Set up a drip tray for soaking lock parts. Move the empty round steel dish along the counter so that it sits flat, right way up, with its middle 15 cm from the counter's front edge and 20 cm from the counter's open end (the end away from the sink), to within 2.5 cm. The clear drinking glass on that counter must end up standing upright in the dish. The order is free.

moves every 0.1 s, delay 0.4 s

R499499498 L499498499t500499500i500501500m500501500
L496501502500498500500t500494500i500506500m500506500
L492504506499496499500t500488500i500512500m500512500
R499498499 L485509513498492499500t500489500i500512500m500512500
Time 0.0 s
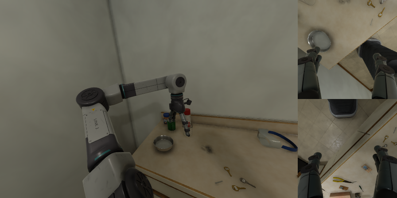C514 R599573267500600500472500596126t500425646i512574647m488574647e594530172 L533570370500600500528500404126t500575645i512426647m488426647e441519350

L479514520498488498500t500490500i500511500m500511500
L474518525498486498500t500493500i500511500m500511500
L472520527497484498500t500495500i500511500m500511500
L472520527497484497500t500495500i500511500m500511500
L471520528497484497500t500494500i500511500m500511500
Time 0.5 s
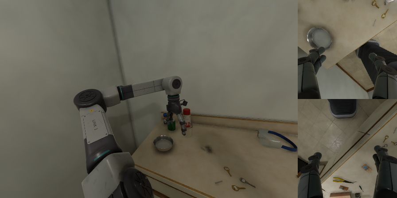C514 R599573267500600500472500596126t500425646i512574647m488574647e594530172 L528574376502600497538497408104t500562646i512440647m488440647e437521348

L472519527498484497500t500492500i500511500m500511500
L472520527498484497500t500491500i500512500m500512500
L471521528498484497500t500491500i500512500m500512500
L471521528498484497500t500491500i500512500m500512500
L472521527499484497500t500491500i500511500m500511500
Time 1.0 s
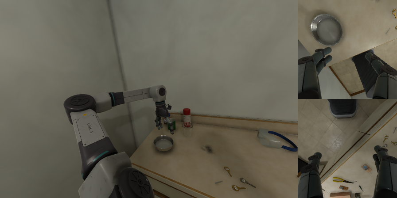C514 R599573267500600500472500596126t500425646i512574647m488574647e594530172 L514586390508599493562489422078t500552646i512457647m488457647e429524344

L474520526499484496500t500491500i500506500m500506500
L475522525499484496500t500489500i500504500m500504500
L477523523499484496500t500488500
L481525520500484496500t500496499i500505499m500505499
L485527517500484496500t500487496i500512497m500512497
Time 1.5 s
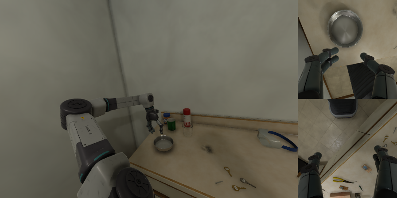C514 R599573267500600500472500596126t500425646i512574647m488574647e594530172 L500597406517598493581482444049t500539646i512473647m488473647e425528342

L492526510500487497500t500497499i500501499m500501499
L498523505500489498500i500496501m500496501
L501515501501493498500
L501507499501496499500t500501501i500497501m500497501
L500501498
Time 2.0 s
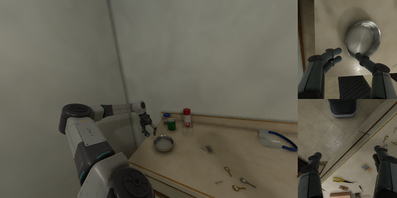C514 R599573267500600500472500596126t500425646i512574647m488574647e595530172 L492612416525597497592475469026t500524644i512481645m488481645e423533343

hold
hold
hold
hold
L499497498
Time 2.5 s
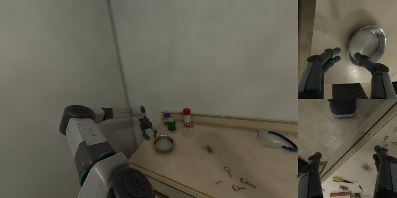C514 R599573267500600500472500596126t500425646i512574647m488574647e595530172 L492616416526596499593474475034t500526645i512475647m488475647e423533343

hold
L499497498
L499497498
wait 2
L502507498
L505516498
L508523498
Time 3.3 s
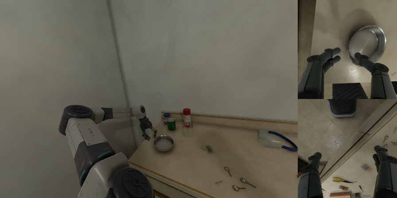C514 R599573267500600500472500596126t500425646i512574647m488574647e595530172 L492616416526596499593474475034t500526645i512475647m488475647e423533343

L508524499
L507521498
L505515498
L502506498
hold
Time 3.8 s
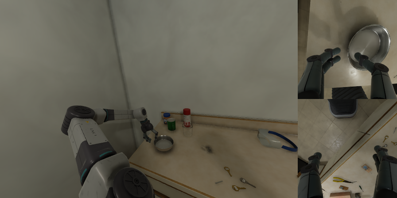C514 R599573267500600500472500596126t500425646i512574647m488574647e595530172 L495623416526596499593474475034t500526645i512475647m488475647e425536346

hold
hold
Lt500497500i500503500m500503500
Lt500495500i500505500m500505500
Lt500495500i500505500m500505500
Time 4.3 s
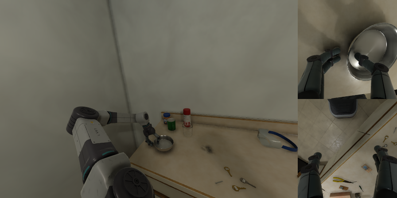C514 R599573267500600500472500596126t500425646i512574647m488574647e594530172 L496629416526596499593474475034t500526645i512475647m488475647e426537348

Lt500495500i500505500m500505500
Lt500495500i500505500m500505500
Lt500495500i500505500m500505500
Lt500495500i500505500m500505500
Lt500495500i500505500m500505500
Lt500494500i500505500m500505500
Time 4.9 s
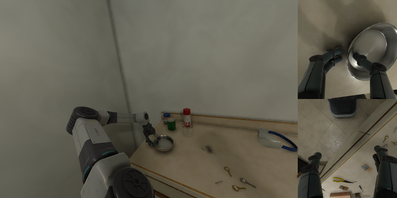C514 R599573267500600500472500596126t500425646i512574647m488574647e594530172 L497629416526596499593474475022t500521646i512481647m488481647e426537348

Lt500494500i500506500m500506500
Lt500493499i500506500m500506500
Lt500492499i500506500m500506500
Lt500492499i500505500m500505500
Lt500493499i500501500
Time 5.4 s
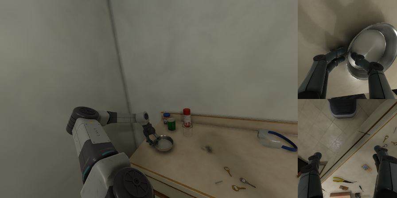C514 R599573267500600500472500596126t500425646i512574647m488574647e594530172 L497629416527596499593474475011t500516646i512488647m488488647e426537348

Lt500496498i500503499m500502499
Lt500486493i500511495m500510495
Lt500476486i500519490m500518490
Lt500470481i500524486m500523486
L499501499500500500500t500472483m500522487
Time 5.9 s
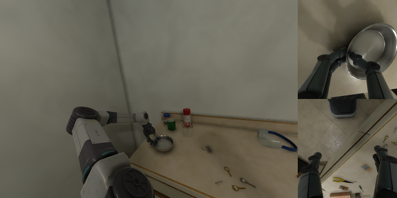C514 R599573267500600500472500596126t500425646i512574647m488574647e594530172 L497628416527596499593474475001t500512647i512493648m488494647e426537348

L499498499499500498500
L498494499499500495500
L498488499498501490500
L498483499497501486500
L497481498497501485500
L497482499497501485500
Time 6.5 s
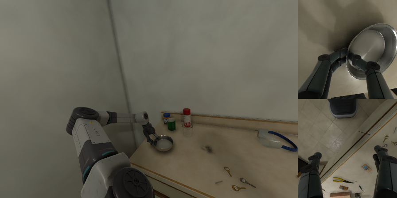C514 R599573267500600500472500596126t500425646i512574647m488574647e594530172 L497628416529596498593471476000t500508644i512495646m488496646e425538347

L498485499497500487500
L499488499497500491500t500471482i500521489m500519490
L499492499499500495500
hold
L499497498500500499500
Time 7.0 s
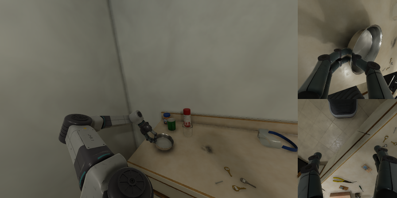C514 R599573267500600500472500596126t500425646i512574647m488574647e595530171 L496621416551586492583449476000t500510645i512496646m488497645e418545342

hold
L499498498500501499500
L498498493500504499500
L497497487500507499500
L495497478500512500500
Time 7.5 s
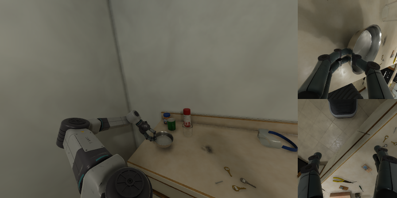C514 R599573267500600500472500596126t500425646i512574647m488574647e595530171 L496619416555583491580444477000t500510645i512496646m488497645e417546342

L494499473500515501500
L496504474502514506500
L497509481505510511500
L499512489507505513500
L500513495507501513500
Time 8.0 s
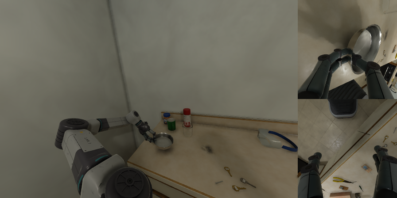C514 R599573267500600500472500596126t500425646i512574647m488574647e595530171 L495619409553583484576445467000t500510645i512496646m488497645e416546340

L501510497506500510500
L500507498504500507500
L500504499503500505500
L500503498503500505500
L500502498
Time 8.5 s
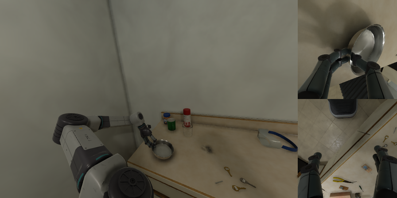C514 R599573267500600500472500596126t500425646i512574647m488574647e595530172 L494626403533593487581465453000t500509645i512496646m488497645e419538341

Li500523486
hold
hold
R499499499 Lt500479488i500518491m500515493
Lt500492497i500506498m500505498
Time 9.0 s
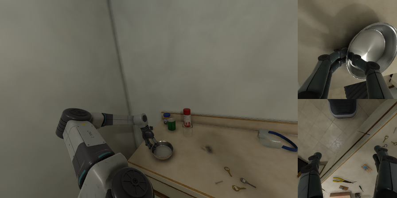C514 R599573267500600500472500596126t500425646i512574647m488574647e595530172 L494628403526596492583474452000t500508645i512495647m488496646e421536342

Lt500501500i500499500m500499500
Lt500501500i500499500m500499500
Lt500502499i500499499m500499499
Lt500502499i500498499m500498499
Lt500506500i500493499m500493500
Lt500513501i500486500m500486501
Lt500517501i500487500m500486501
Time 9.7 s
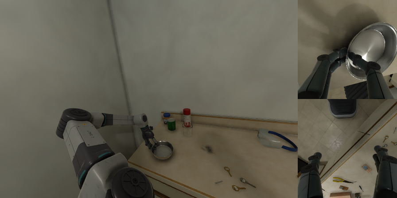C514 R599573267500600500472500596126t500425646i512574647m488574647e595530172 L494629403526596492583473452000t500511645i512493647m488494646e421536342

Lt500510500
Lt500501500
hold
hold
hold
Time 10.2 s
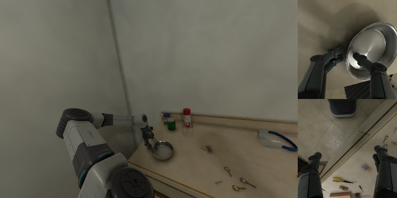C514 R599573267500600500472500596126t500425646i512574647m488574647e595530172 L494629403526596492583473452029t500526645i512479646m488480646e421536342

hold
L497488499501499501500t500506500i500494500m500493500
L496477501502497501500t500512500i500488500m500488500
L500465503505496500500t500516500i500484500m500483500e496491490
L509458505507494500500t500517500i500482500m500482500e498489492
L524459508508492500500t500518500i500481500m500481500
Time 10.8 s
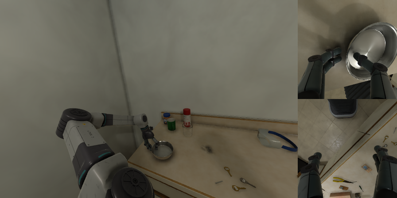C514 R599573267500600500472500596126t500425646i512574647m488574647e595530172 L494629403526596492584474452028t500524645i512478646m488478647e421535342

L537466510509491501500t500518500i500481500m500482500
L547475511509490501500t500517500i500483500m500483500
L551481511510490501500
L552487511510490502500
L552490511510490502500
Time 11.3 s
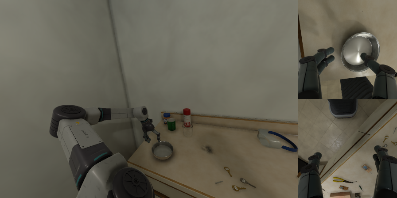C514 R599573267500600500472500596126t500425646i512574647m488574647e595530172 L500611407525597505589479459077t500548646i512454647m488454647e423529340

L554493512510489502500
L554496512510489502500
L554497512510489502500
L552497512510490502500e547520529
L545497510508491502500
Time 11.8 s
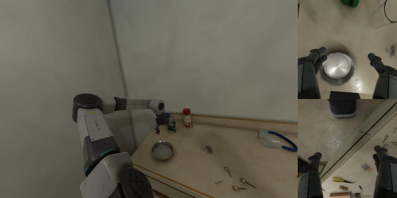C514 R599573267500600500472500596126t500425646i512574647m488574647e594530172 L527604414518595525596489473104t500561646i512440647m488440647e441523352

L537497508507492502500e538521519
L532496507507493502500e536516514
L530496507506494501500e539509510
L529496506505494501500
L521497503504496501500
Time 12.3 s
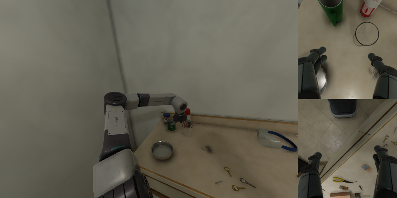C514 R599573267500600500472500596126t500425646i512574647m488574647e594530172 L552603421508591542599497489104t500561646i512440647m488440647e463530364

L512498499
hold
hold
L498498499
hold
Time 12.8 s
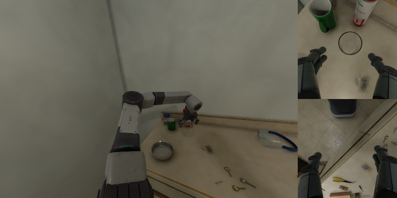C514 R598573267500600500472500596126t500425646i512574647m488574647e594530172 L566602425500587550600501499104t500561646i512440647m488440647e479530366

hold
L499503502
L499510506
L499521512
L499528517
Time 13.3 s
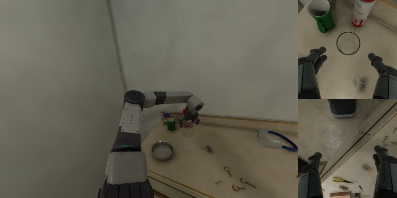C514 R598573267500600500472500596126t500425646i512574647m488574647e594530172 L567603425501587550600500499104t500561646i512440647m488440647e479530366

L499530518
L499525515
L499517510
L498511506
L499505503
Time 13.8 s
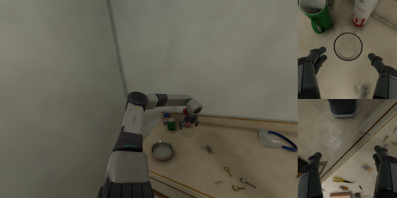C514 R598573267500600500472500596126t500425646i512574647m488574647e594530172 L567613431500587550600500499104t500561646i512440647m488440647e484534368

hold
hold
hold
L498498498t500494500i500504500m500503500
Lt500488500i500509500m500509500
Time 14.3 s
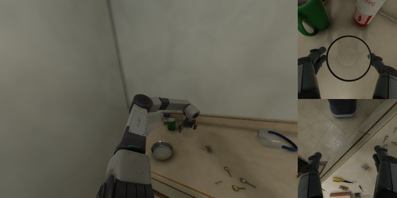C514 R598573267500600500472500596126t500425646i512574647m488574647e594529171 L567621436501587550600500499104t500561646i512440647m488440647e487536368

Lt500488500i500511500m500511500
Lt500492500i500511500m500511500
Lt500496500i500511500m500511500
Lt500497500i500512500m500511500
Lt500495500i500512500m500511500
Lt500493500i500510500m500511500
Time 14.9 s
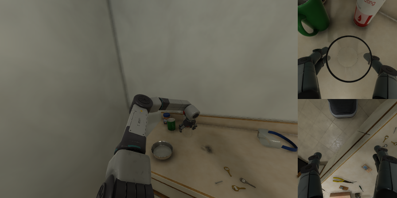C514 R598573267500600500472500596126t500425646i512574647m488574647e594530171 L567621436501587550600500499082t500549646i512451647m488450647e486536368

Lt500501500i500501500m500501500
Lt500491500i500506499m500506499
Lt500481498i500512498m500512498
Lt500477497i500515497m500516497
L499494499t500476497i500519497m500519497
L499485498t500476497m500520497
L499476498
L499471498
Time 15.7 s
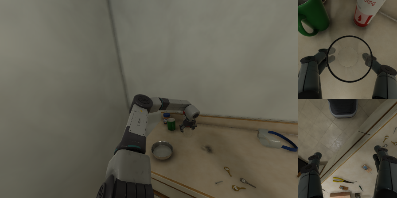C514 R598573267500600500472500596126t500425646i512574647m488574647e594530171 L567621436501587550600500499068t500546646i512462647m488460647e486536368

L499475498
L499485498
hold
hold
hold
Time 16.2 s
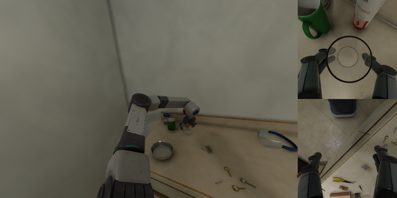C514 R598573267500600500472500596126t500425646i512574647m488574647e594529171 L567613436501587550600500499067t500546645i512463647m488461647e484534367

L490494492501498500500
L480492486501497500500e479505502
L471490480500497500500e466513504
L467491476500496500500e466506500
L464490472500495500500e471482490
